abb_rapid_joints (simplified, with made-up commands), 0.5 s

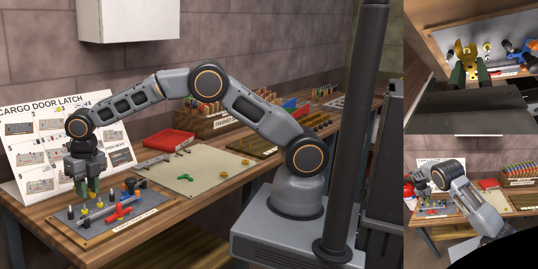R joints -27 48 69 0 63 42, 573 258 81, 0 0 -100, -26 -96 0, 25. Torso joints 510. Base. Camera -83 941 562, 40 -86 -33, -90 -43 3
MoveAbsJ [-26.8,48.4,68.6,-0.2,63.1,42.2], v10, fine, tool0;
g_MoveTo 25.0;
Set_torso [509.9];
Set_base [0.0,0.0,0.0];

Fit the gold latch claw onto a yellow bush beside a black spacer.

MoveAbsJ [-27.3,51.8,66.9,-0.2,61.3,42.4], v60, fine, tool0;
g_MoveTo 0.4;
